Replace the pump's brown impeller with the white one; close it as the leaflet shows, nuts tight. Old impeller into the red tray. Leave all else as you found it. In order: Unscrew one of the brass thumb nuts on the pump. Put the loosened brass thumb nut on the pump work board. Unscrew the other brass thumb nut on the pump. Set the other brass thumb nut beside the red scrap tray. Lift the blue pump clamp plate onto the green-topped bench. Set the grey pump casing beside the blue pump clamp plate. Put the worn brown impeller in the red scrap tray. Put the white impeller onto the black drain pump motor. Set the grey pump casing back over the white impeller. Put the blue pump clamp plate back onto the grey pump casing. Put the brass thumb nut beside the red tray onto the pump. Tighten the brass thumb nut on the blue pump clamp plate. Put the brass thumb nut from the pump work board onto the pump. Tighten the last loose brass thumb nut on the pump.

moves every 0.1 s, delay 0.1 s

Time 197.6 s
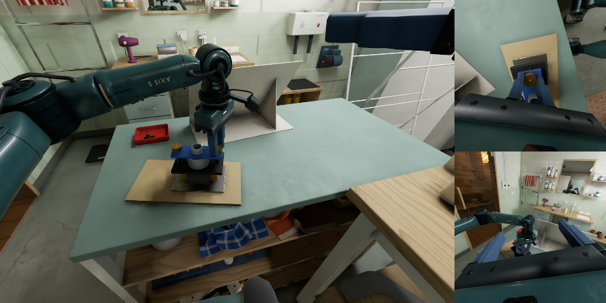C538 R533499310432507573567468567110e605560284 L494579349499600500436500423025e427534317

L501500500501542500500
L500500500500540500500
L500500499500540500500
L500500499500539500500
L500500499500537500500
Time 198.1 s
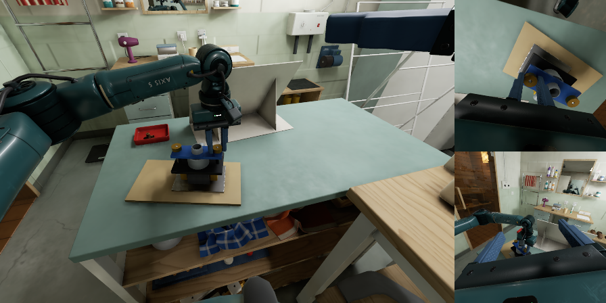C538 R533500310432507573567468567110e605560284 L494579349499600500400499491025e427534316

L500500500500524500500
hold
L500500500
hold
L500500500500502500525
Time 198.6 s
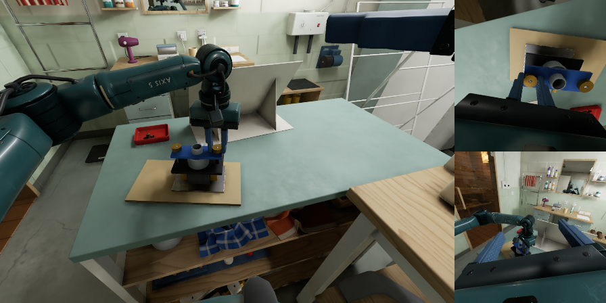C538 R533500310432507573567468567110e605560284 L494579349499600500402499518025e427535317

hold
hold
hold
hold
hold
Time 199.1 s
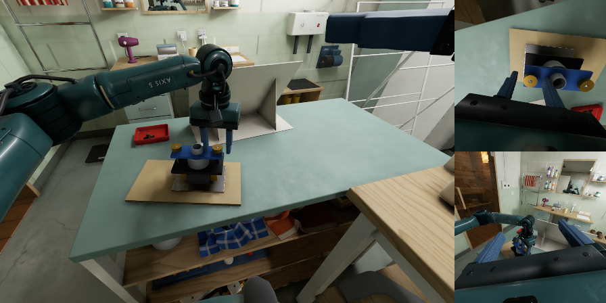C538 R533500310432507573567468567110e605560284 L494579349499600500402499520050e427535317

L500498500
L500490500
L499481499501498500500
L491477498503488499500
L482478498505476499500
L476482499508463497500
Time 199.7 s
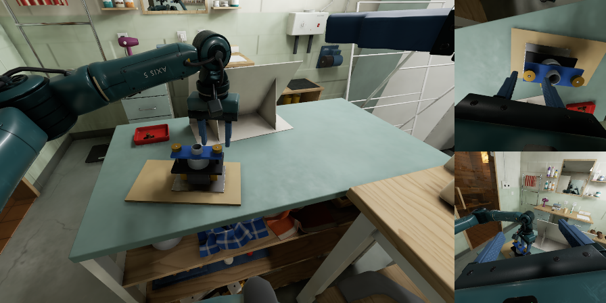C538 R533500310432507573567468567110e605560284 L491571349500600504400500507050e423530315

L475487499511453495500
L476490499512450493500e471492487
L478491499511449490500
L479492499511449487500
L480492500511449485500
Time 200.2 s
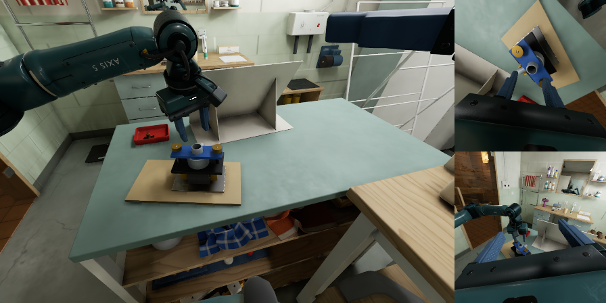C538 R533499310432507573567468567110e605560284 L479564349501597525433519428050e407527308

L481491500511450483500
L481491499511451481500
L480492499511453478500
L480492500512453476500
L480491500511455474500
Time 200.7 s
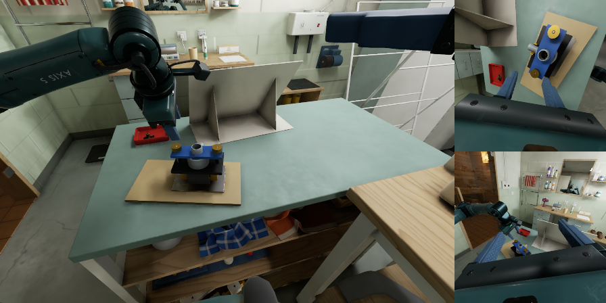C538 R533499310432507573567468567110e605560284 L468559348501588547526545415050e395530300

L479491499511456471500e478505481
L478490498511458469500
L475489498511459468500
L473488498510464470500
L471488497509470473500
